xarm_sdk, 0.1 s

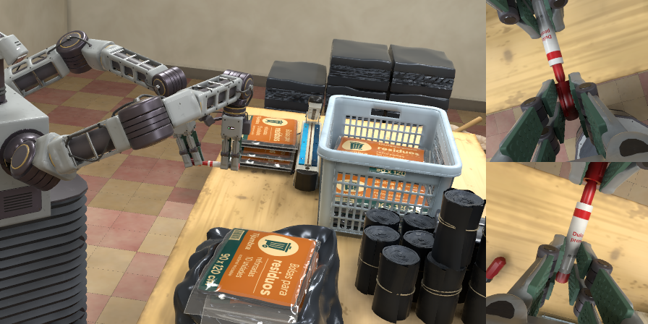R 567 -368 971, 0 0 -100, 71 71 0, 16. L 490 -293 968, 24 -25 -94, -71 -71 1, 17. Camera -542 -1803 1713, 58 72 -38, 80 -60 8
right.set_servo_cartesian([567.1, -368.2, 971.2, -179.8, 0.1, 134.9])
right.set_gripper_position(121)
left.set_servo_cartesian([490.1, -292.5, 968.2, 179.7, -20.2, -44.9])
left.set_gripper_position(129)

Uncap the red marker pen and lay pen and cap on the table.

right.set_servo_cartesian([566.9, -368.1, 971.3, -179.8, 0.2, 134.9])
right.set_gripper_position(1)
left.set_servo_cartesian([478.9, -280.2, 968.5, 179.6, -20.1, -44.8])
left.set_gripper_position(0)
